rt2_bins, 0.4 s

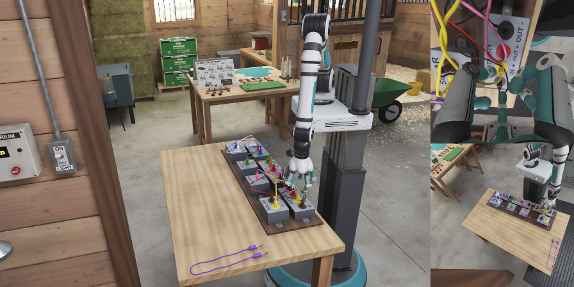R 224 334 117, 0 0 -100, -80 60 0, 44, tips 0 -31 147, 26 -8 109, 17 24 147, -17 25 147, -26 -8 108. Base. Camera 576 1509 891, 0 -91 -42, -100 2 -5

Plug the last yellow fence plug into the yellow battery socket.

0 128 128 140 128 128 103 183 128 128 128 128 128 128 128 128 128 128 128 128 128 128 128 128 128 128
